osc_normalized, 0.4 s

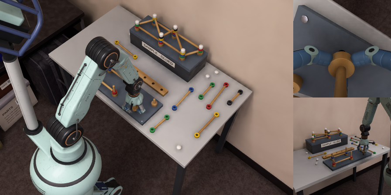R 375 -4 45, 0 0 -100, -4 100 0, 28, tips 0 -23 132, 19 11 132, -19 10 131. Base. Camera -245 -716 1576, 39 39 -83, 70 -71 -1

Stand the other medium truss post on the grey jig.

[0.009, 0.004, -0.038, -0.032, -0.005, -0.001, 0.82, 0.000, 0.000, 0.000, 0.000, 0.000, 0.000, 0.000, 0.000, 0.000, 0.000, 0.000, 0.000]
